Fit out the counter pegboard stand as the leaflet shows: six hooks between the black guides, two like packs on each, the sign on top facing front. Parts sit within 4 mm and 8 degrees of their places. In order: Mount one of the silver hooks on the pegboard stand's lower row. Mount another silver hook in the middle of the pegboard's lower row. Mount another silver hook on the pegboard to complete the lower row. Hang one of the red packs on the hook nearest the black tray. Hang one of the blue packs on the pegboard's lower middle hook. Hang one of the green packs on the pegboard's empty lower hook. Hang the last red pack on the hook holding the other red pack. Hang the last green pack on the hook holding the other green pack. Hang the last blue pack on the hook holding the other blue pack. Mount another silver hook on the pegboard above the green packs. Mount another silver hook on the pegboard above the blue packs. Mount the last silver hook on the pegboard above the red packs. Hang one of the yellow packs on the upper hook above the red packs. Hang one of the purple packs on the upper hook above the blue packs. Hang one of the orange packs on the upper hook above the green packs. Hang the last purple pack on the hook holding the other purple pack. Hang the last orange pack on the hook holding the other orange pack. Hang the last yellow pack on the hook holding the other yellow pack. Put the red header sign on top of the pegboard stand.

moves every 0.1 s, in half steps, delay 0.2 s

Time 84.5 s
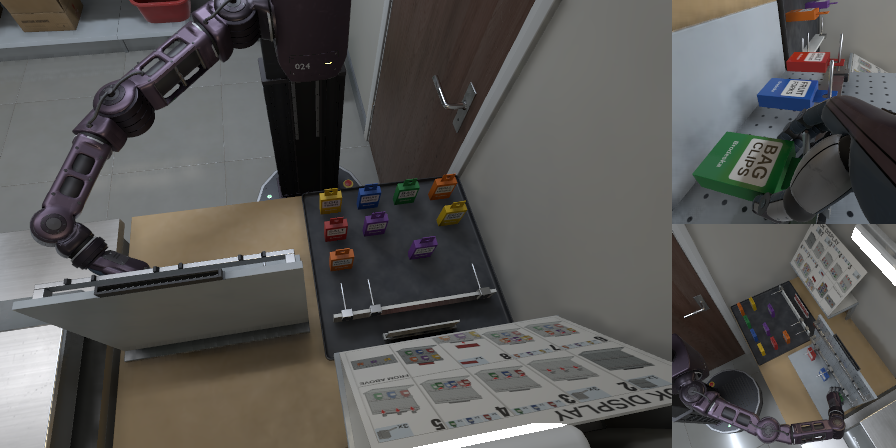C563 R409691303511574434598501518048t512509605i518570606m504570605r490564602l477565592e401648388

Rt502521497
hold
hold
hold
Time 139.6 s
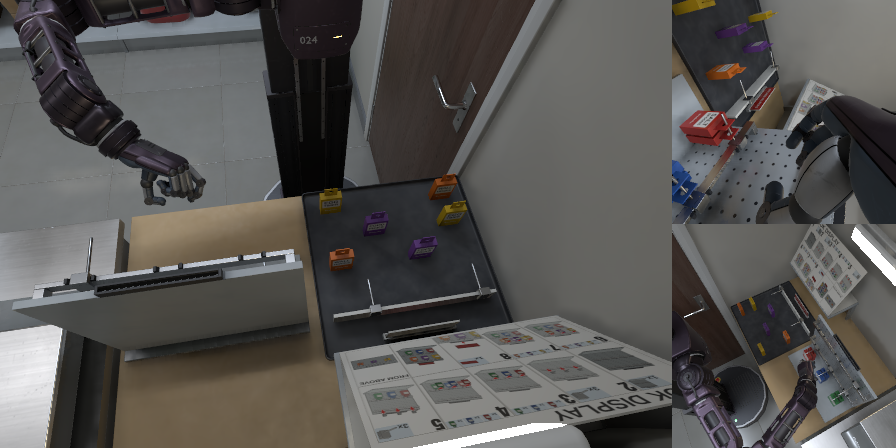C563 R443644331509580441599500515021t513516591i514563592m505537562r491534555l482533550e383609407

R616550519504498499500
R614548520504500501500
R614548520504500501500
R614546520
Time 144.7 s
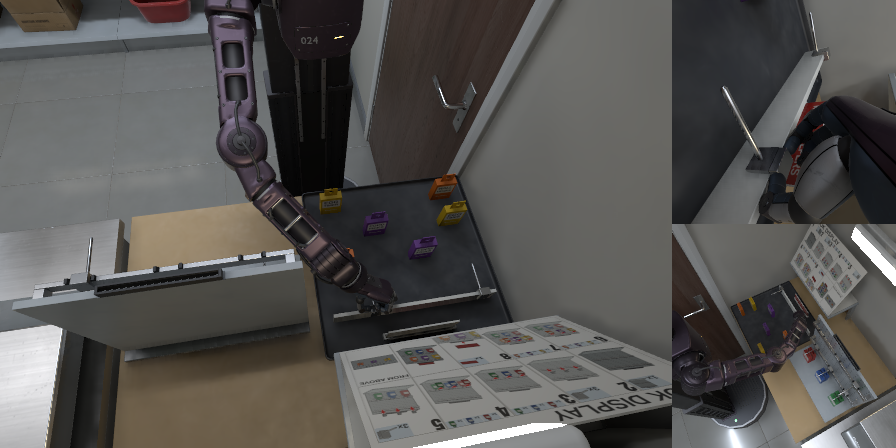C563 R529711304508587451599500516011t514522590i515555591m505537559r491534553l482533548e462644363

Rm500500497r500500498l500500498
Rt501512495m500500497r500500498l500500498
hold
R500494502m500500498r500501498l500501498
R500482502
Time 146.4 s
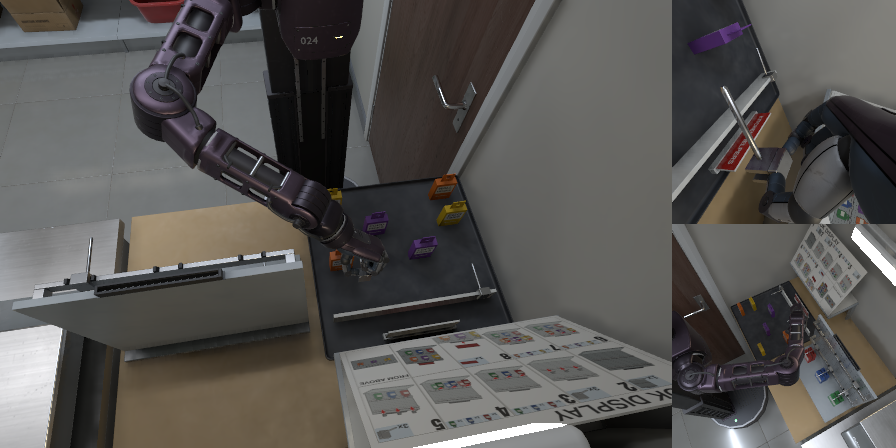C563 R519672312508587451599500515011t515522591i514555592m505538553r492536547l482535543e439612357

R459390524504500499500
R455392523
R442404519e444460532
R426416509502498502500
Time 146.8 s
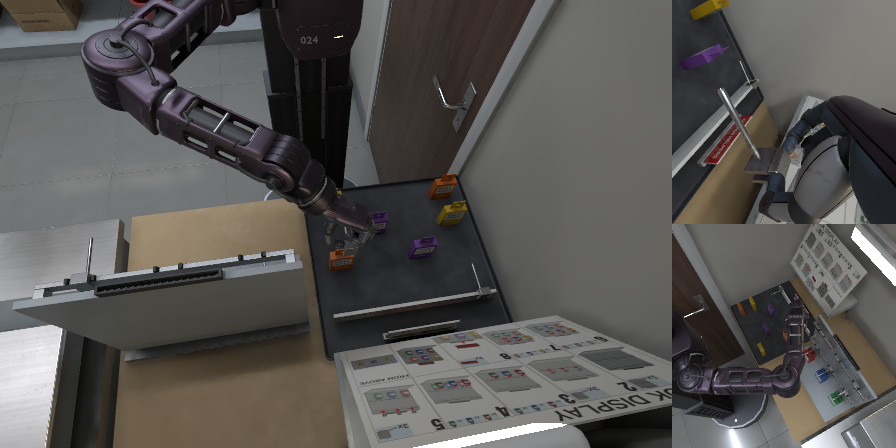C563 R509648317508588453599500515011t515522591i516554592m505538553r492536547l482535543e425598362

R409434499
R398456491
R390474484502500502500
R388482480e445512540
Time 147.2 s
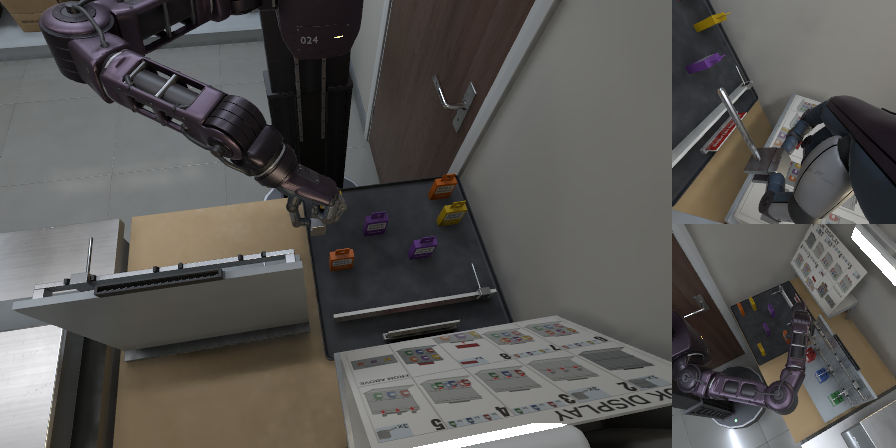C563 R492635317508588453599500516011t515522591i516554592m505538553r492536547l482535543e413595370

R388486478e451512539
R390486480e457514537
R388486480502500500500e464516531
R388486478t501511495i501489494e473512524
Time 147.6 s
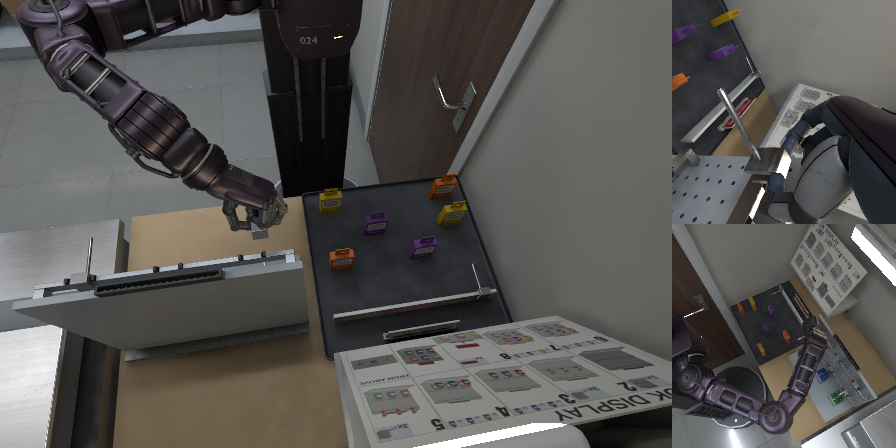C563 R472632314507589454599500516011t515522591i516554592m505538553r492536547l482535543e405597376

R394492469502500502500t501512495i501488493e486508514
R409498457e503504495
R430504452e516502484
R457506456
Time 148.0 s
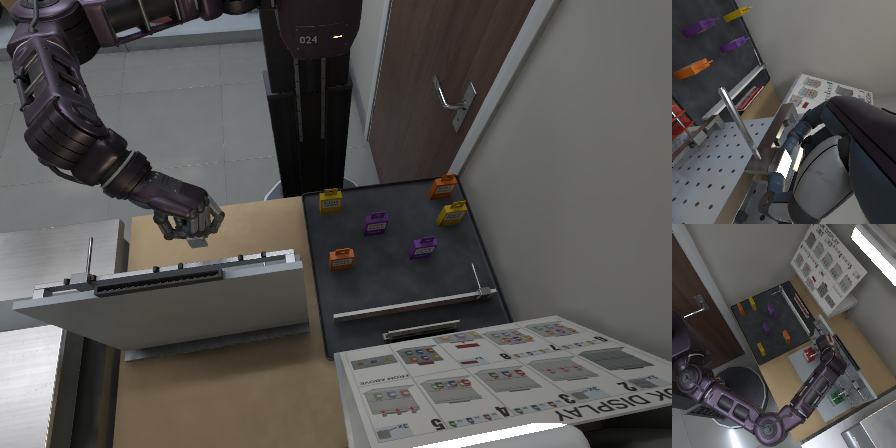C563 R448630307508589455599500516011t515522591i515554592m505538553r492536547l482535543e399600381

R477506469
hold
Rt501508496i502491495
Rt500505498i501494497
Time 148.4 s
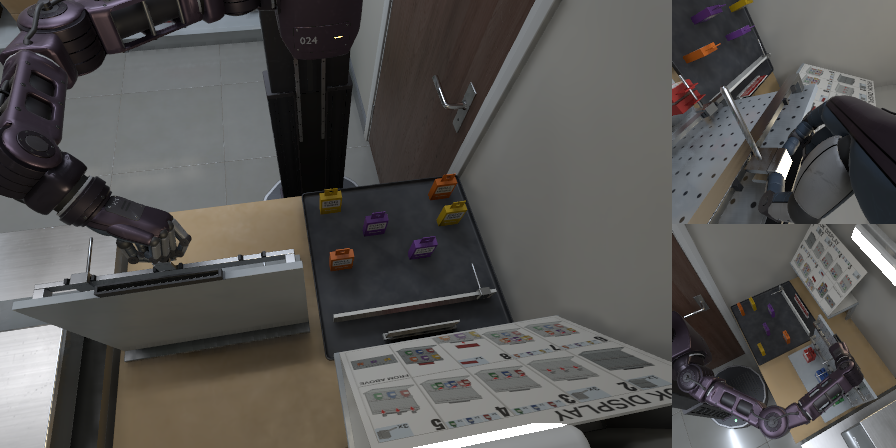C563 R442632300507589456599500516011t515522591i515554592m505538553r492536547l482535543e403600377

hold
hold
hold
hold
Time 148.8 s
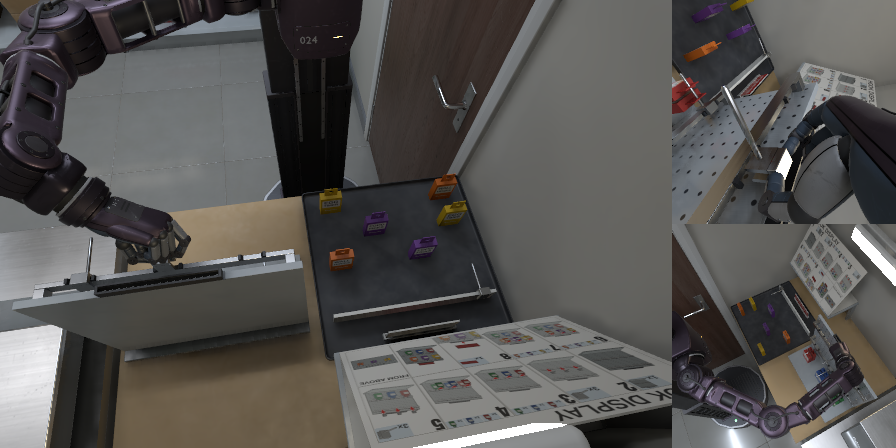C563 R442632300507589455599500516011t515522591i515555592m505538553r492536547l482535543e403600377

R501500504498498500500
R501504504496496501500
R502508502496496501500
R502510502
R502512502
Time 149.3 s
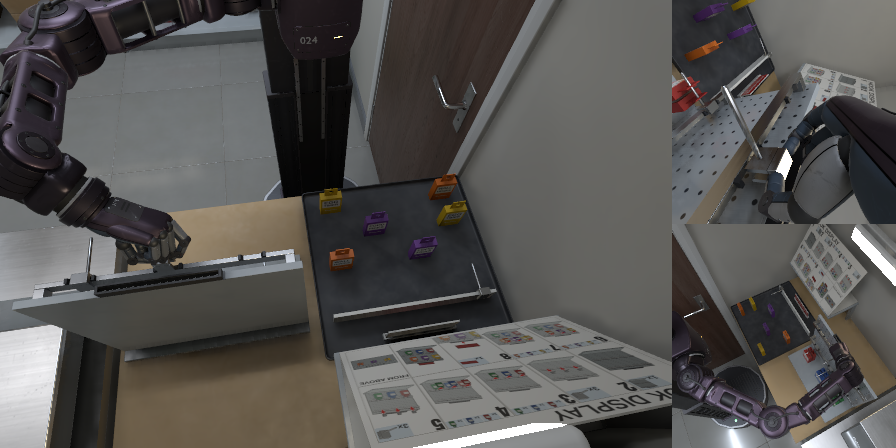C563 R441632300507589454598501517011t515522591i515555592m505538553r492536547l482535543e402601377

R503512504
R503510504
R503510504
R503510504
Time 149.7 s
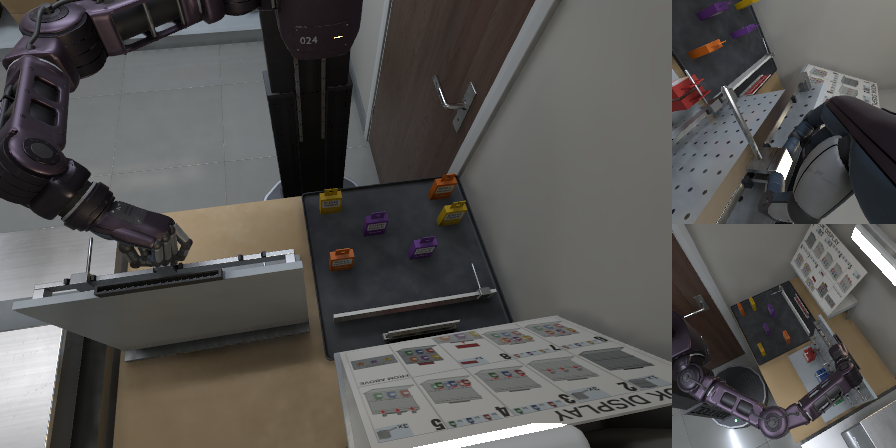C563 R441635300508588454598501518011t515522591i515555592m505538553r492536547l482535543e402602378

R502512502500498502500
R502510502
R502508502
hold
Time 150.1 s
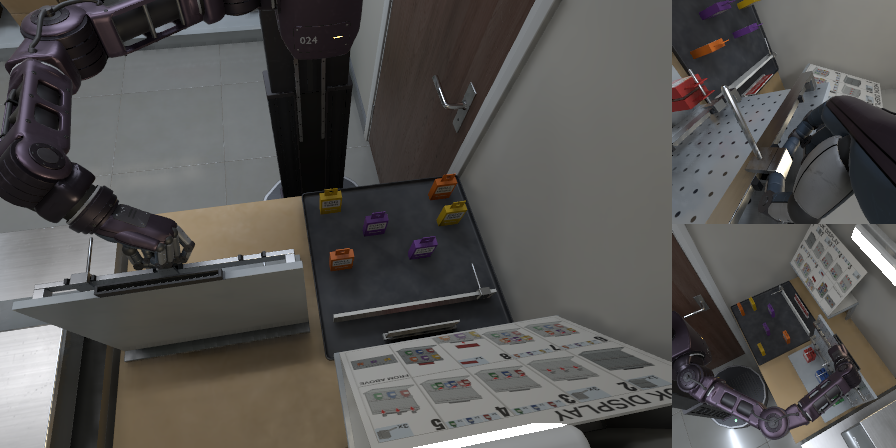C563 R441637300508588454598501518011t515522591i515555592m505538553r492536547l482535543e402603377

hold
hold
Rt500503499i501496499
R503498504t500501500i500499500
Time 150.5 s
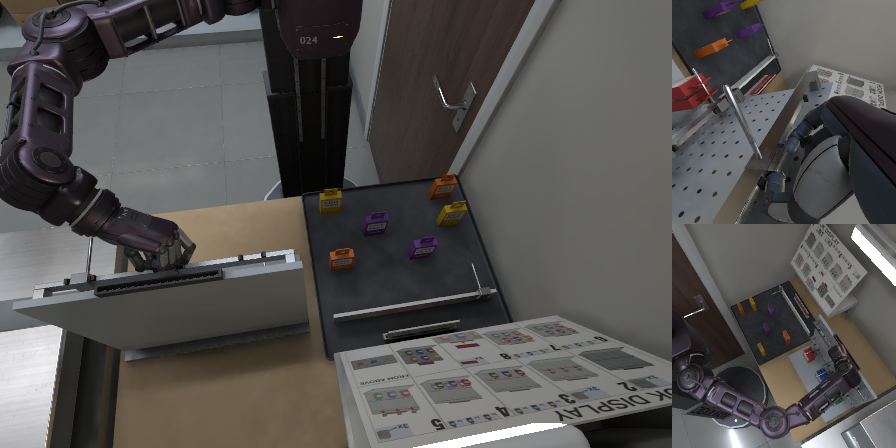C563 R441638300507588454598502519011t515522591i515555592m505538553r492536547l482535543e402603377

Rt500498500i500502500
Rt499496501i499504500
R502498502t499494500i499506500m500500501r500499501l500500501
Rt499495499i499506499m500499505
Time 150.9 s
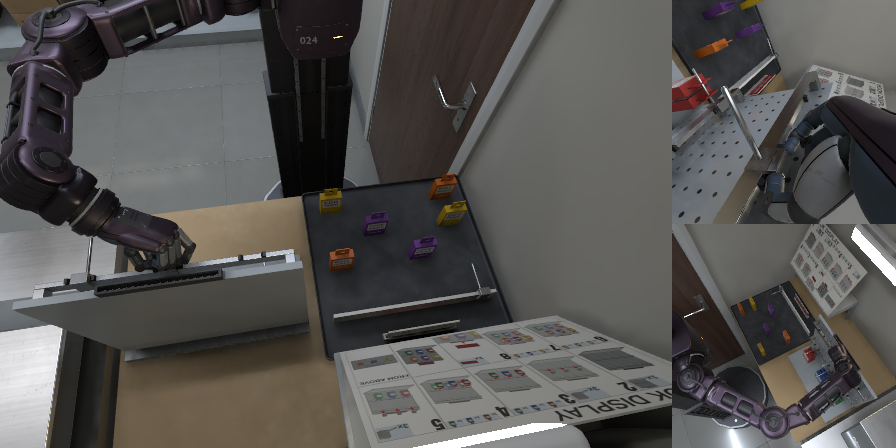C563 R441638300507588454598502519012t515522591i514555592m505538553r492536547l482535543e402603377

Rm500498506r500498505l501498504
Rt500500499i500501499m500499506r500499503l500499503
Rt500502500m500500505r500499503l501499505
Rr500499504
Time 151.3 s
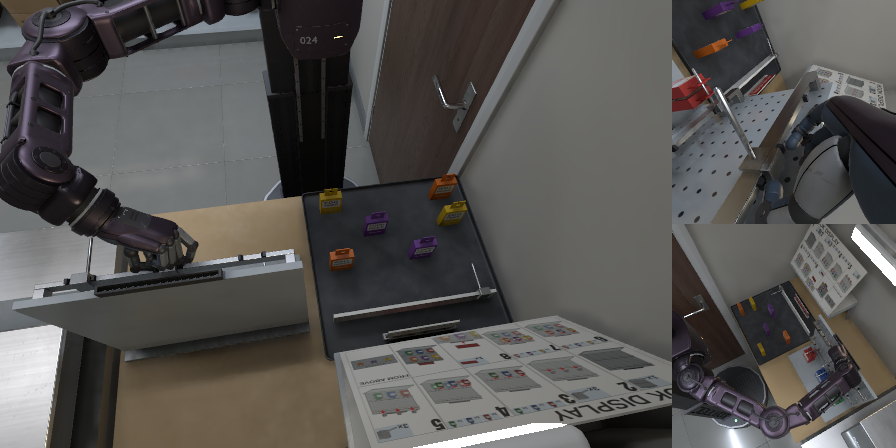C563 R441638300507588454598502519021t514516590i514562591m505536558r492535550l482534545e402603377

Rl501499503
Ri500500501m500500501r500500504l500500501
Rr500500502l500500501
hold
